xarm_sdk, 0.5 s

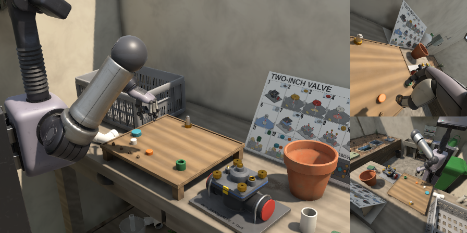R 380 -23 192, 0 0 -100, 65 -76 0, 19, tips 13 16 104, 13 60 105, 5 37 61, -9 34 55. Base. Camera -179 -1133 768, 47 78 -42, 85 -53 -4
arm.set_servo_cartesian([379.8, -23.2, 192.4, 179.7, 0.1, 40.8])
arm.set_gripper_position(205)
arm.move_thumb(13.3, 16.3, 104.1)
arm.move_index(13.2, 60.0, 104.7)
arm.move_middle(5.2, 36.7, 61.4)
arm.move_ring(-8.5, 33.8, 54.8)
base.move(0.0, 0.0, 0.0)

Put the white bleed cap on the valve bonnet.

arm.set_servo_cartesian([365.1, 69.1, 167.2, 180.3, -0.2, 56.8])
arm.set_gripper_position(219)
arm.move_thumb(12.8, 16.2, 104.2)
arm.move_index(12.2, 61.7, 104.8)
arm.move_middle(5.2, 36.7, 62.4)
arm.move_ring(-8.6, 33.8, 55.8)
